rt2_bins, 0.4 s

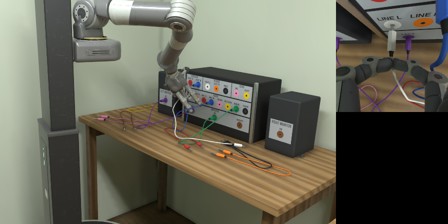R 565 108 148, 48 33 -81, 21 -94 -26, 0, tips 0 -12 159, 30 125 157, 0 9 162, -30 125 157. Camera -419 -1528 599, 47 84 -27, 88 -48 3

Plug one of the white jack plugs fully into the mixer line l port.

0 144 132 128 128 128 128 255 128 143 116 128 121 134 128 105 108 128 121 134
